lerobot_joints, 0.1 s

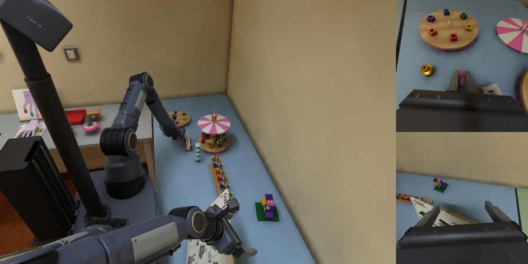R joints 102 19 108 138 94 -22 53, 413 -215 338, 68 18 -71, 25 -97 0, 110. L joints 70 57 14 96 25 -42 149, 325 673 22, 23 68 -70, 95 -32 0, 15. Torso joints 576. Base. Camera 236 -565 987, 14 78 -61, 98 -18 -1
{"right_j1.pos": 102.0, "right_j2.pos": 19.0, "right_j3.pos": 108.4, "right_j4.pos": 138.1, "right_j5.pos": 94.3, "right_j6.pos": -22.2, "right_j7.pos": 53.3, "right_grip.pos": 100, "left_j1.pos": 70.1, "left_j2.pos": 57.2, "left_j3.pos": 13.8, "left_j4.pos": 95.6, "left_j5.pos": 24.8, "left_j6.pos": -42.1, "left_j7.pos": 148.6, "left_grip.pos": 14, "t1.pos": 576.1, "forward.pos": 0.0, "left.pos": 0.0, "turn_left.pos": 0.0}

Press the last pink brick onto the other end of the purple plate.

{"right_j1.pos": 102.0, "right_j2.pos": 19.0, "right_j3.pos": 108.4, "right_j4.pos": 138.1, "right_j5.pos": 94.3, "right_j6.pos": -22.2, "right_j7.pos": 53.3, "right_grip.pos": 100, "left_j1.pos": 70.1, "left_j2.pos": 57.2, "left_j3.pos": 13.8, "left_j4.pos": 95.6, "left_j5.pos": 24.8, "left_j6.pos": -42.0, "left_j7.pos": 148.6, "left_grip.pos": 0, "t1.pos": 576.1, "forward.pos": 0.0, "left.pos": 0.1, "turn_left.pos": 0.0}
